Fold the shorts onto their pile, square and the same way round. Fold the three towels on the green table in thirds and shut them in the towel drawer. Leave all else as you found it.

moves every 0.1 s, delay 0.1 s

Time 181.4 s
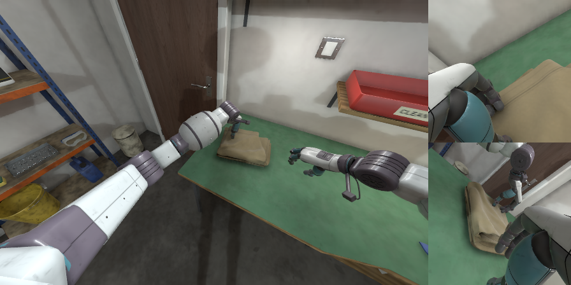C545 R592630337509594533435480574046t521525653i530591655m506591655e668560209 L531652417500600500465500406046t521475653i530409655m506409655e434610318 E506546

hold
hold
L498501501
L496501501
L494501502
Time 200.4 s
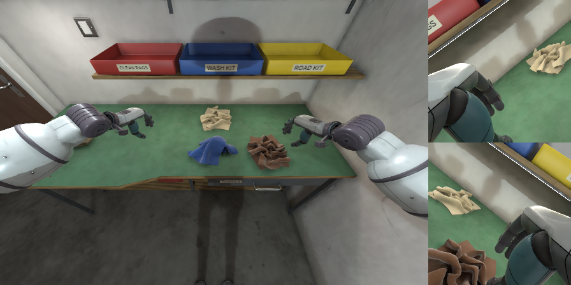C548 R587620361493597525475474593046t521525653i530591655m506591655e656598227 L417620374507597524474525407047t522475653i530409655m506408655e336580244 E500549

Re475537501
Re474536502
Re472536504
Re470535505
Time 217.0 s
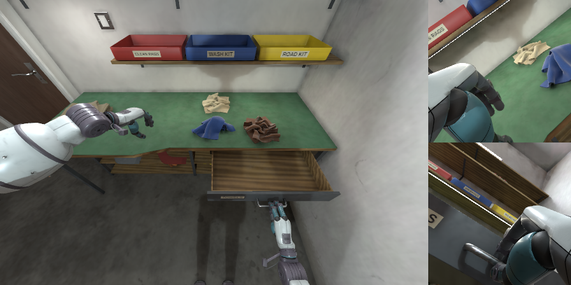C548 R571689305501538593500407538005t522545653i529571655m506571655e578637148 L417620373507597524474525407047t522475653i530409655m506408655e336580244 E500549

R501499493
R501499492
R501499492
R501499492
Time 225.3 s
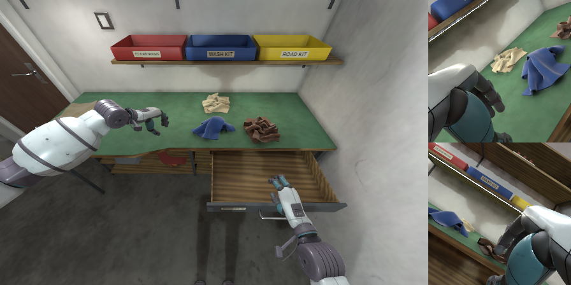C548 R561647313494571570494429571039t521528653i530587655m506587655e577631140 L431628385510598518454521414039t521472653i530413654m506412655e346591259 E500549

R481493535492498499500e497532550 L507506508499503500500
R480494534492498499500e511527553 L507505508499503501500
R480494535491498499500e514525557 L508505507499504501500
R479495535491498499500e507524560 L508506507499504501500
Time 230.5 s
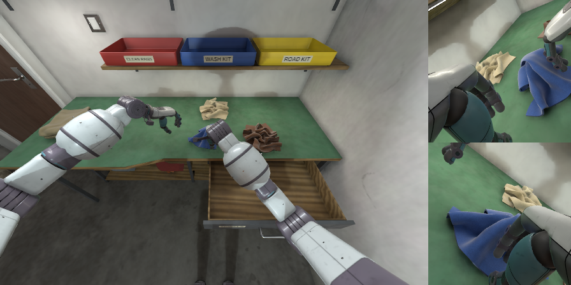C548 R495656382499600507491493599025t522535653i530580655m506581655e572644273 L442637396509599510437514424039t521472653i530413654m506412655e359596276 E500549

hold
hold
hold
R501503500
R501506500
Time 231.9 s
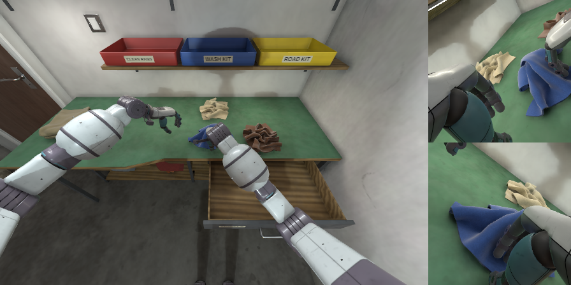C548 R495660382499600506491494599025t522535653i530580655m506581655e571644271 L442637396509599510437514424039t521472653i530413654m506412655e359596276 E500549

hold
R500502500
hold
R500502500
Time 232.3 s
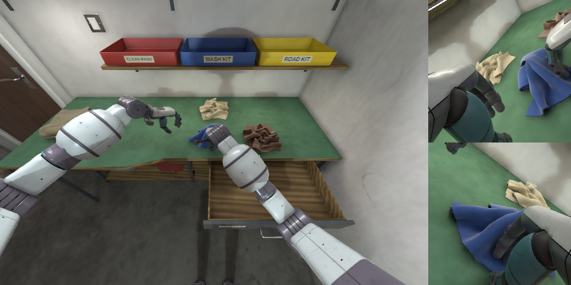C548 R495660383499600506491494599025t522535653i530580655m506581655e571645271 L442637396509599510437514424039t521472653i530413654m506412655e359596276 E500549

hold
R500502500m499500500
R500502500
R500503500i501501499
Rt500499500
hold
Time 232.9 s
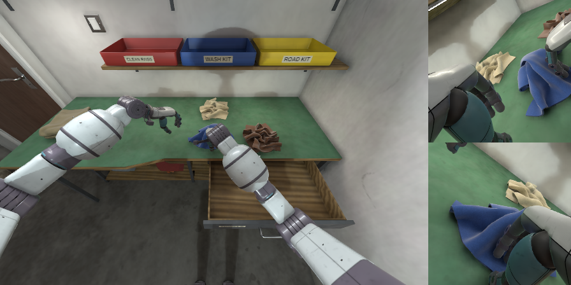C548 R495661383499600506491494599025t521536653i530581654m505581654e571645271 L442637396509599511437514424039t521472653i530413654m506412655e359596276 E500549

Rm500499500
hold
Ri500500501
R500502501501500500500t500503500i499499501m500497500
R500502502t500504500i499497500m500495500
R500503502502501500500i500495500m500495500
R500503503t500506500i500495500m500494500
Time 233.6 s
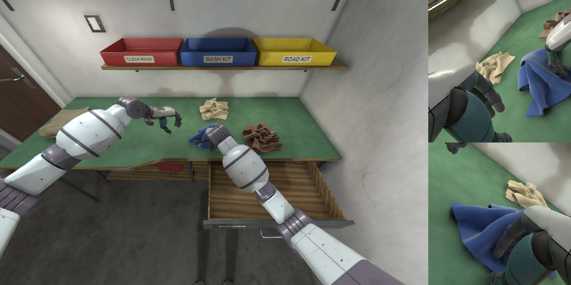C548 R495661383499600507491493599024t521535653i530580655m505579655e571645271 L442637396509599511437514424039t521472653i530413654m506412655e359596276 E500549

R500502503502500500500t500505500i500496500m500494500
R501503503502500500500t500506500i500495500m500494500
R501503503503500500500t500507499i500495500m500494499
R500503503t500508499i500495500m500494499
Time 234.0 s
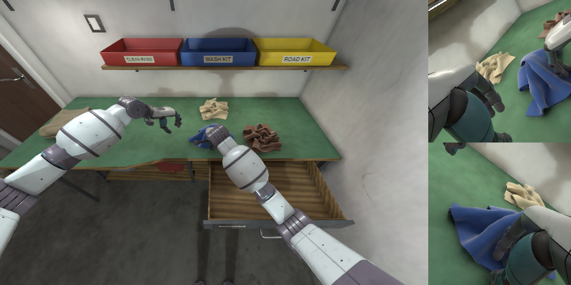C548 R495660384499600509491491599015t521538654i530574655m505573655e571645271 L442637396509599511437514424039t521472653i530413654m506412655e359596276 E500549

R500503503502500500500t500508499i500495500m500494500
R500502504503500500500t500507499i500495500m500495500
Rt500506500i500495500m500495500
Rt500507500i500494500m500494500
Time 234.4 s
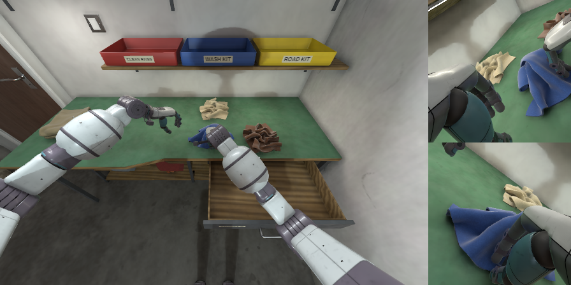C548 R495660385499599512491488599004t521543654i530568655m505566655e571645270 L442637396509599511437514424039t521472653i530413654m506412655e359596276 E500549

R500503501t500503499i500494499
Rt501511497i500494498m501496498
Rt502525491i499486494m501491495
Rt504536486i499480491m502487493
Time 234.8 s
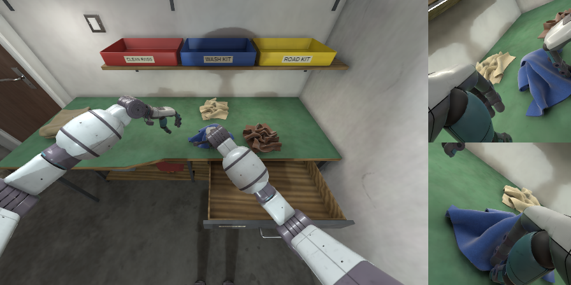C548 R495660385499599513491487599000t521544654i530562655m505564656e572645270 L442637396509599511437514424039t521472653i530413654m506412655e359596276 E500549

Rt504538484i499479490m502486493
Rt504534485
Ri500480490
hold
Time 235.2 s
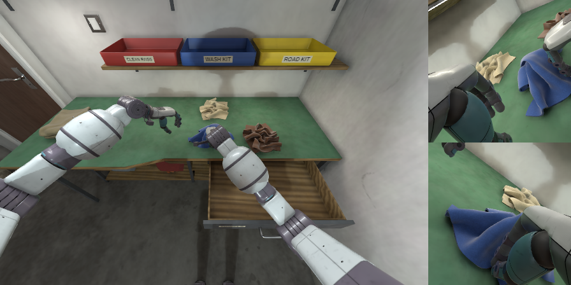C548 R495660385499599513491487599000t520551653i528561654m509559654e572645270 L442637396509599511437514424039t521472653i530413654m506412655e359596276 E500549

hold
hold
R499499500
R499495500501500501500
R499491500
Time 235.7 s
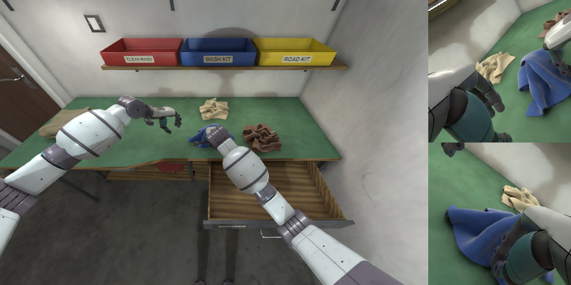C548 R495660385499599513491487599000t521550653i531561654m509560654e572645270 L442637396509599510437514424039t521472653i530413654m506412655e359596276 E500549

R500488500501500501500
R500485500502500500500
R500485500502500500500
R500487500
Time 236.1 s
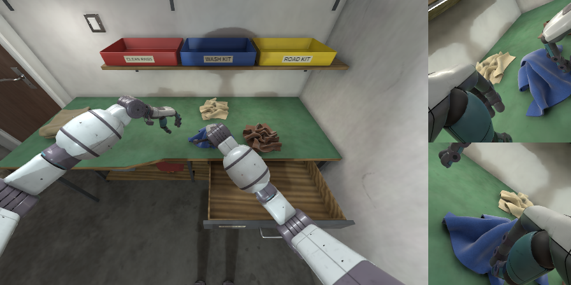C548 R495655385499599516491484598000t521551653i531561654m509560654e572645270 L442637396509599511437514424039t521472653i530413654m506412655e359596276 E500549

R500489500501500501500
R500492500t503520492i498490495m497498497
R500495500
R500497500t503522491i499488494
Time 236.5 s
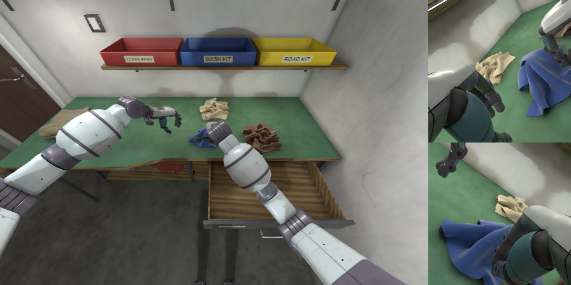C548 R495650385497599517491483598000t521551653i530562654m508560653e572644271 L442637396509599510437514424039t521472653i530413654m506412655e359596276 E500549

Rt505528488i499483492m500494497
Rt505531486i499480490m500493496
hold
Rt507530487i503480491
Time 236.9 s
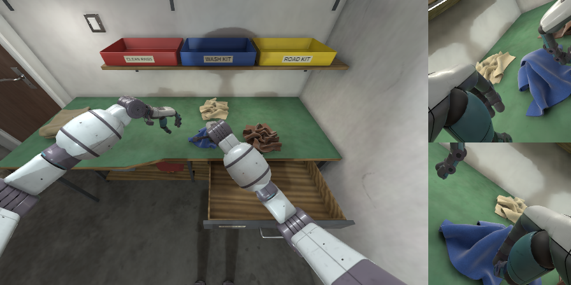C548 R495650385498599517491483598000t519552652i528563654m506561653e572644272 L442637396509599510437514424039t521472653i530413654m506412655e359596276 E500549

Rt505526489i499482492m501494497
Rt505524490i498484493m501495498
Rt504523491i498484493m501496498
Rt504520492i498486494
Rt503517493i498488495m501497498
Rt503515494i499489495m500498498
Rt503517493i499488495m500497498
Rt504522491i498485493m500495497
Rt504525489i498483492m501494497
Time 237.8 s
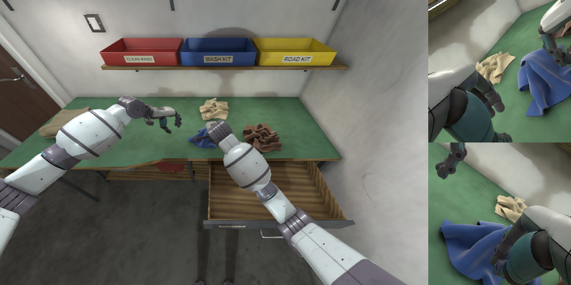C548 R495650385498599517491483598000t520553652i531563654m506562653e572644272 L442637396509599510437514424039t521472653i530413654m506412655e359596276 E500549

Rt504524489
hold
Rt504526488i496483492m500493497
Rt504527487i495482491m500492496
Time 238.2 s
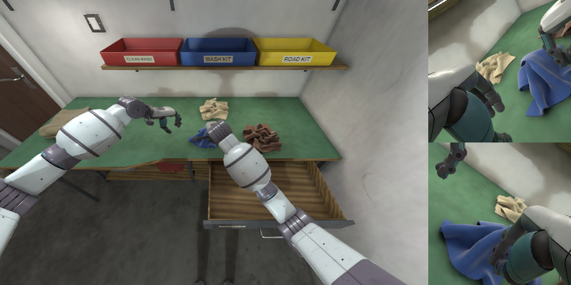C548 R495650385498599517491483598000t521554652i534562654m506562653e572644272 L442637396509599510437514424039t521472653i530413654m506412655e359596276 E500549

Ri495483492
Rt504523490i494486494m501493497
Ri498484493
Rt508521491i503483492m502493496
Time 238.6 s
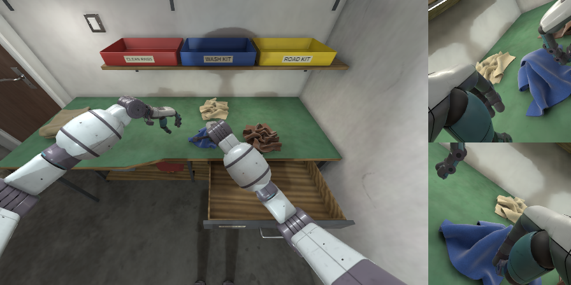C548 R495650385498599517491483598000t517555651i527564654m505563654e572644272 L442637396509599510437514424039t521472653i530413654m506412655e359596276 E500549

Rt506515494i500487494m501495497
Rt504515494i497489495
Rt505522490i497484493m501492496
Ri499483492m501492496
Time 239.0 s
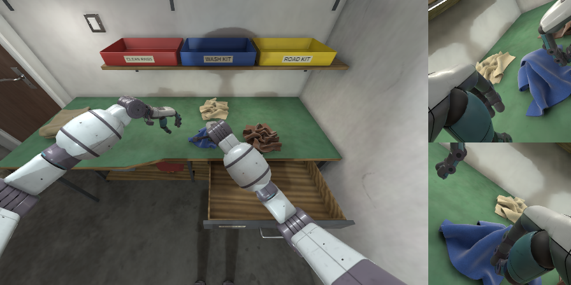C548 R495650385498599517491483598000t518556651i530563654m505563654e572644272 L442637396509599510437514424039t521472653i530413654m506412655e359596276 E500549

Rt506521490i498484492
Rt505521491i495486493
Rt505523489i493487493m501491495
Rt506524489i496483492
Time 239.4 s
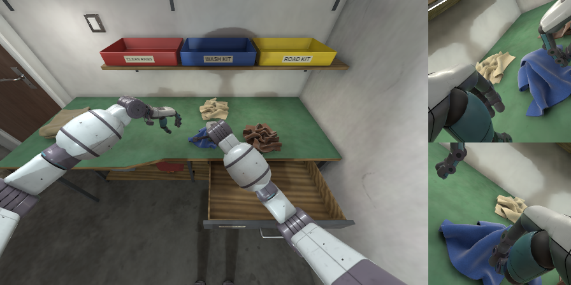C548 R495650385498599517491483598000t518558650i531562654m506564654e572644272 L442637396509599510437514424039t521472653i530413654m506412655e359596276 E500549

hold
Rt509525488i503479490
Rt508512494i502490495m501497497
Rt506486502i503511500m500507498
R501501500t505471503i501527501m500523500
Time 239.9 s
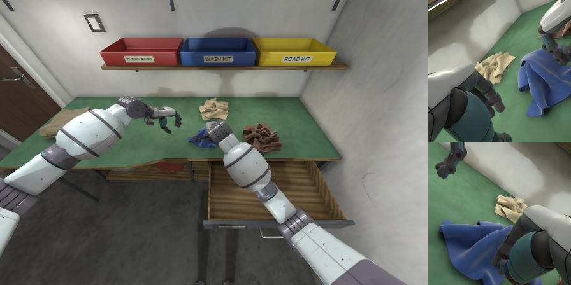C548 R495650385498599517491483598000t516558650i528563654m506565654e572644272 L442637396509599510437514424039t521472653i530413654m506412655e359596276 E500549

R501501500499500499500i501522501m500522502
R501501500498499499500t502477502i500519501m500517501
R500501501m500508500
R501501501499500500500t500495500
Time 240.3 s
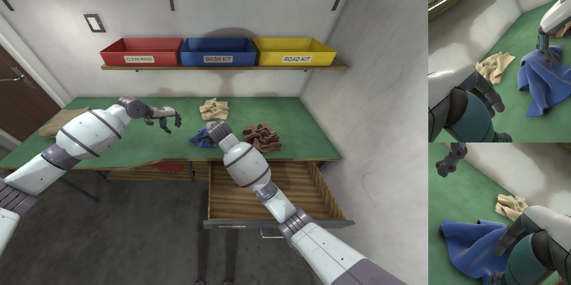C548 R495650385498599516491484598036t521530653i530587655m506587655e572644272 L442637396509599510437514424039t521472653i530413654m506412655e359596276 E500549

R500501500499500500500m500502500
R500500500
R500501500499499500500
R501501500
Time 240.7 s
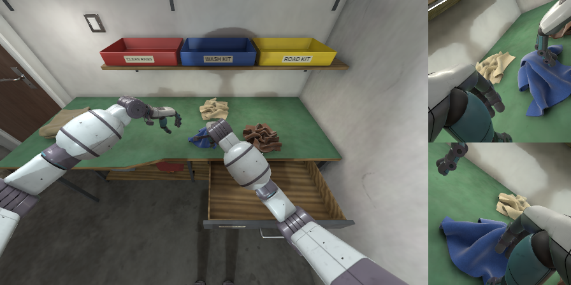C548 R495651385498599514490486598045t522526653i529591655m506591654e572644273 L442637396509599510437514424039t521472653i530413654m506412655e359596276 E500549

R501501501498500500500
hold
R500500500499499500500
R501502500499499499500
